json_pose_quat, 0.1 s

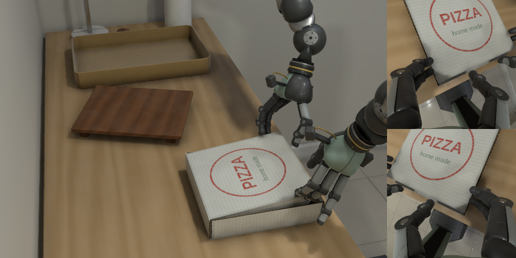R 413 -85 94, 36 36 -86, 44 -88 -19, 70, tips 0 -44 145, 23 43 146, 0 43 146, -23 102 129. L 414 88 96, 35 -36 -86, -43 -88 20, 70, tips 0 45 145, 23 -43 147, 0 -43 146, -23 -103 129. Base. Camera 840 849 791, -18 -81 -56, -97 22 -1
{"right": {"position": [0.413, -0.085, 0.094], "rotation": [0.147, -0.944, -0.197, -0.219], "gripper": 0.070, "thumb": [0.000, -0.044, 0.145], "index": [0.023, 0.043, 0.146], "middle": [0.000, 0.043, 0.146], "ring": [-0.023, 0.102, 0.129]}, "left": {"position": [0.414, 0.088, 0.096], "rotation": [0.148, 0.945, -0.194, 0.217], "gripper": 0.070, "thumb": [0.000, 0.045, 0.145], "index": [0.023, -0.043, 0.147], "middle": [0.000, -0.043, 0.146], "ring": [-0.023, -0.103, 0.129]}, "base": [0.000, 0.000, 0.000]}

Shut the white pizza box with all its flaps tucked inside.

{"right": {"position": [0.417, -0.083, 0.096], "rotation": [0.163, -0.950, -0.132, -0.232], "gripper": 0.055, "thumb": [0.000, -0.045, 0.145], "index": [0.023, 0.042, 0.146], "middle": [0.000, 0.034, 0.146], "ring": [-0.023, 0.103, 0.129]}, "left": {"position": [0.418, 0.085, 0.098], "rotation": [0.166, 0.949, -0.134, 0.232], "gripper": 0.055, "thumb": [0.000, 0.044, 0.146], "middle": [0.000, -0.035, 0.146], "ring": [-0.023, -0.102, 0.129]}}
